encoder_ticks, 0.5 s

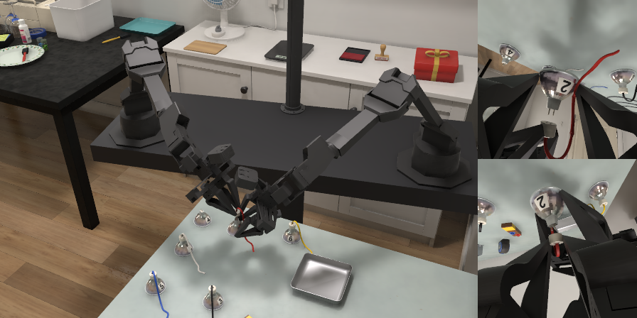R joints 39 35 73 45 36 -63, 503 -6 142, 24 72 -65, -95 30 -2, 16. L joints 39 42 69 44 38 -62, 504 -2 90, 18 -69 -70, 96 28 -3, 48. Camera 1384 277 914, -79 -24 -56, -27 96 -3
2489,2450,2880,2559,2458,1328,16,2493,2530,2833,2545,2479,1339,48

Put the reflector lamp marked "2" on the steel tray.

2489,2456,2886,2574,2447,1316,6,2493,2530,2833,2542,2479,1340,38
